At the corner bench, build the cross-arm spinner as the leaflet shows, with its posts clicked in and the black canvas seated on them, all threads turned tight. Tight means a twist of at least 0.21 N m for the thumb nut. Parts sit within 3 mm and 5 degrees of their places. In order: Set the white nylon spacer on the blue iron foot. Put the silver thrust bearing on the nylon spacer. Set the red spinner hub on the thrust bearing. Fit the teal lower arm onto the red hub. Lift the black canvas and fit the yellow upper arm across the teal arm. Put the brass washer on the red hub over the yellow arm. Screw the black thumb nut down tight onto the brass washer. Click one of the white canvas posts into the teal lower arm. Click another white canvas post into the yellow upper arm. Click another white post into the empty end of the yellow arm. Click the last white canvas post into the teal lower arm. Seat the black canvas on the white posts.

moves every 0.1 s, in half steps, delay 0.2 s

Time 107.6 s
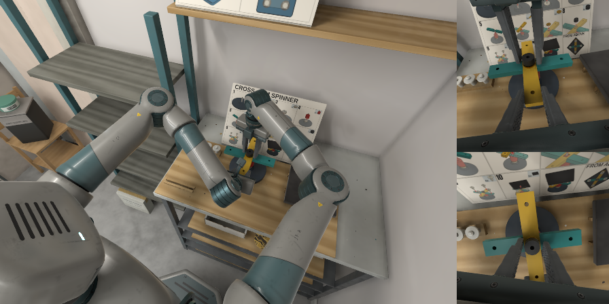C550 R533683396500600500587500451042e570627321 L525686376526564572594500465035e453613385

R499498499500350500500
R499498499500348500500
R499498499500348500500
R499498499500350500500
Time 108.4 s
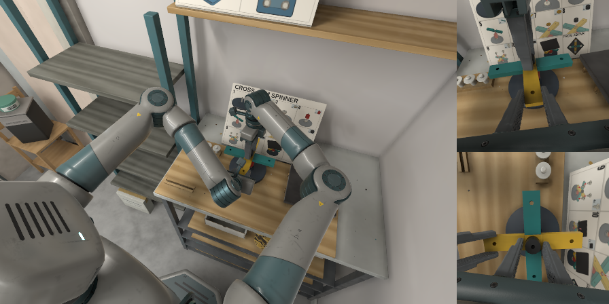C550 R533683396500600500541500591042e571625320 L525686376526564572594500465035e453613385

R499498499500350500500
R497498497500350500500
R497498497500350500500
R497498497500350500500
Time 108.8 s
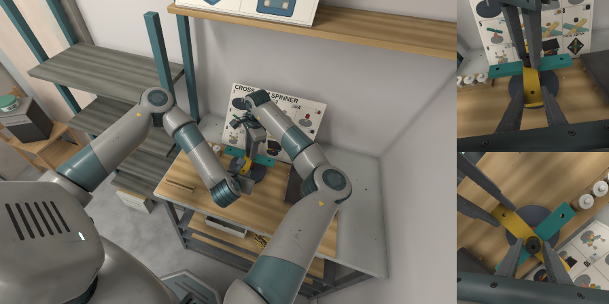C550 R533683396500600500460500592042e571624320 L525686376526564572594500465035e453613385

R499498499499350499500
R499498499499350499500
R499498499500358500500
R499498499500396500500
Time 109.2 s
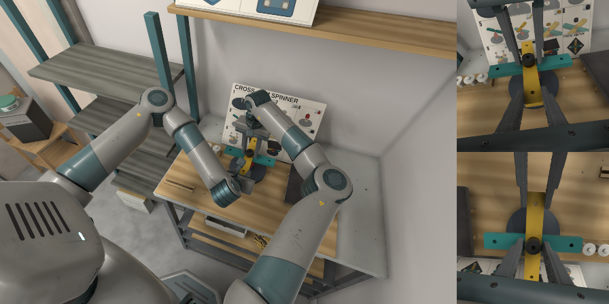C550 R533683396500600500405500532042e571624320 L525686376526564572594500465035e453613385

R499498499501440499500
hold
hold
hold
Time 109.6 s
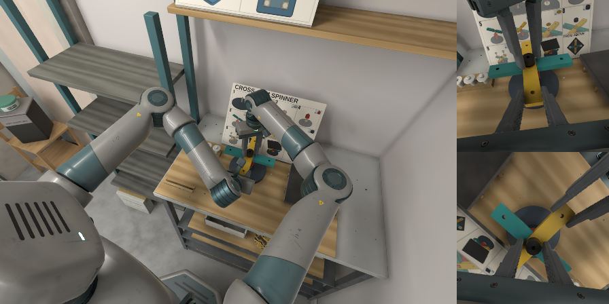C550 R533683396500600500405500470042e571624320 L525686376526564572594500465035e453613385

R497498497500500500460
R497498497500500500460
R497498497500500500461
hold
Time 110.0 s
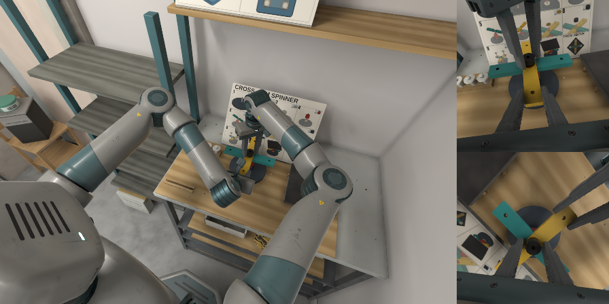C550 R533683396500600500406500467040e571624320 L525686376526564572594500465035e453613385

R499498499500508500500
R499498499500546500500
R499498499500592500500
R499498499500628500500
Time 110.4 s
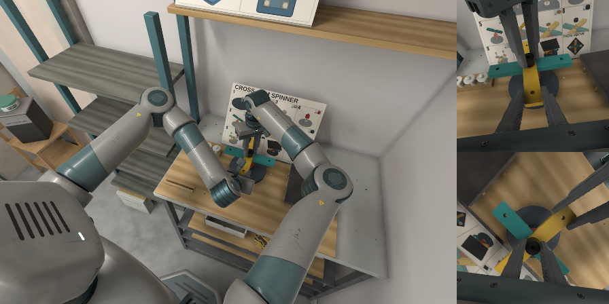C550 R533683396500600500405500469030e571624320 L525686376526564572594500465035e453613385

R499498499500644500500
R500498500501648501500
R500498500501650501500
R500498500501650501500
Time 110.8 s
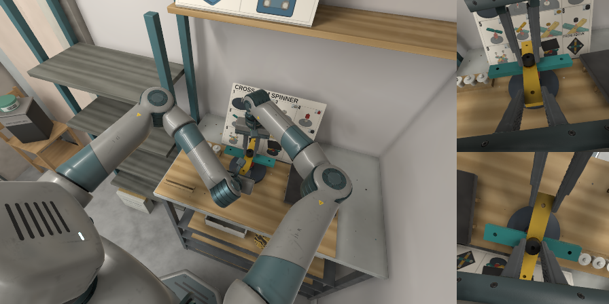C550 R533683396500600500406500534030e571624320 L525686376526564572594500465035e453613385

R500498500500650500500
R500498500501650499500
R500498500501652499500
R500498500501652499500
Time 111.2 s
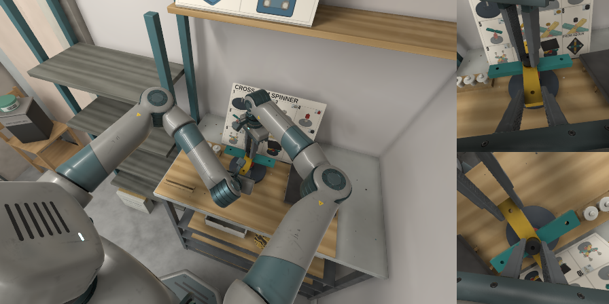C550 R533683396500600499461500592030e571624320 L525686376527564572594500465035e453613385

R501498499501652499500
R501498499501650499500
R500498497501650499500
R500498497501650499500e496512504
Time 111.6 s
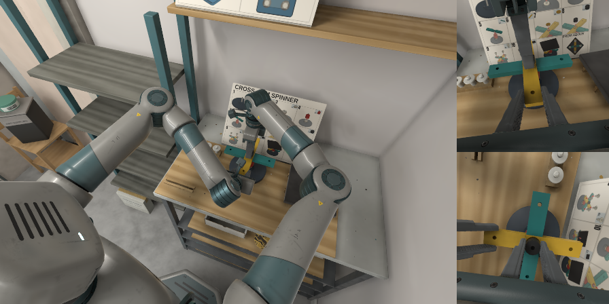C550 R533683396499600499543501591030e570625321 L525686376527564572594500465035e453613385

R500498497501652499500
R500500497501652499500
R500500497500652497500
R500500497499650499500
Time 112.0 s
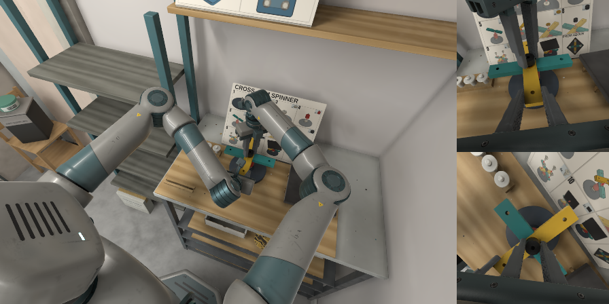C550 R533683396499600500596501530030e571626320 L525686376527564572594500465035e453613385

R500500497499650499500
R500500497499650499500
R500498497500650497500
R500498497500652497500
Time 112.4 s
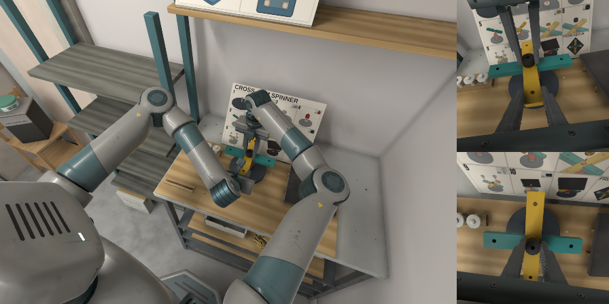C550 R533683396499600500586501449030e571627321 L525686376527564572594500465035e453613385

R500498497499652499500
R500500497499652499500
R500500497499650499500
R499498499499650499500
